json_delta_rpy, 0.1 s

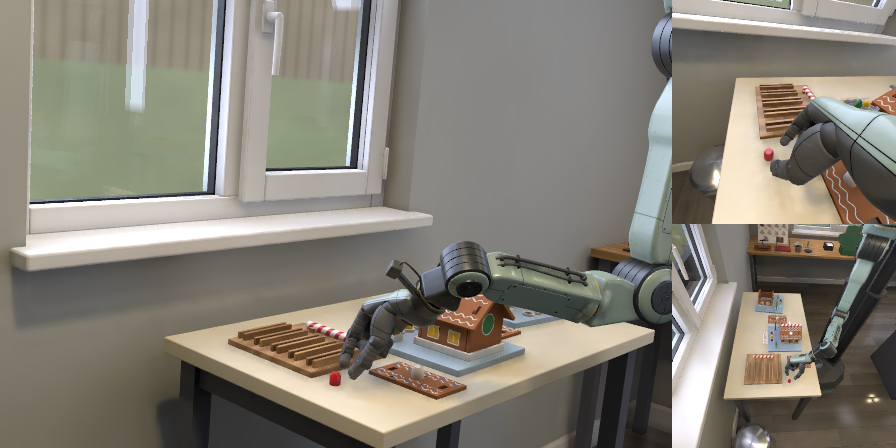R 589 81 36, 45 18 -88, 37 -93 0, 16, tips 20 32 149, 21 81 150, 8 53 89, -13 49 80. Base. Camera 524 1464 501, 8 -98 -17, -99 -9 8

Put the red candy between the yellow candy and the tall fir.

{"arm": {"position": {"x": 5.1, "y": 2.0, "z": -3.8}}}
